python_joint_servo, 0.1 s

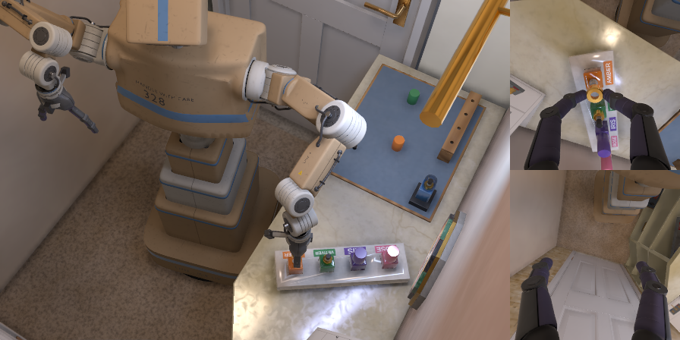R joints 159 28 -112 111 -84 59 75, 282 -226 1210, 0 0 -100, 0 100 0, 126, tips 0 -74 146, 0 74 147. L joints -43 136 26 99 -58 26 148, 388 433 981, 0 0 -100, -97 -23 0, 21, tips 0 19 146, 0 -19 146. Torso joints 506. Base. Camera 981 520 2571, -45 -15 -88, -28 96 -2
right.servo_j([2.771, 0.484, -1.949, 1.943, -1.461, 1.027, 1.307])
right.gripper.move(0.126)
right.move_thumb(0.000, -0.074, 0.146)
right.move_index(0.000, 0.074, 0.147)
left.servo_j([-0.746, 2.369, 0.457, 1.732, -1.009, 0.456, 2.581])
left.gripper.move(0.021)
left.move_thumb(0.000, 0.019, 0.146)
left.move_index(0.000, -0.019, 0.146)
torso.move(0.506)
base.move(0.000, 0.000, 0.000)

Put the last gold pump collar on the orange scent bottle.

right.servo_j([2.770, 0.483, -1.950, 1.942, -1.461, 1.027, 1.307])
left.servo_j([-0.766, 2.366, 0.457, 1.723, -0.994, 0.448, 2.578])
left.gripper.move(0.006)
left.move_thumb(0.000, 0.012, 0.143)
left.move_index(0.000, -0.007, 0.143)
